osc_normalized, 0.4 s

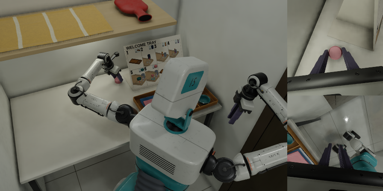R 371 -166 197, -7 13 -99, -88 -47 0, 25. L 428 618 33, 44 -2 -90, -3 -100 0, 49. Base. Camera -535 -232 1085, 61 40 -69, 57 -82 3

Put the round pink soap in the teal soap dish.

[0.000, 0.000, 0.000, 0.000, 0.000, 0.000, 0.61, 0.000, 0.002, 0.066, 0.000, 0.000, 0.000, 0.40, 0.000, 0.000, 0.000]
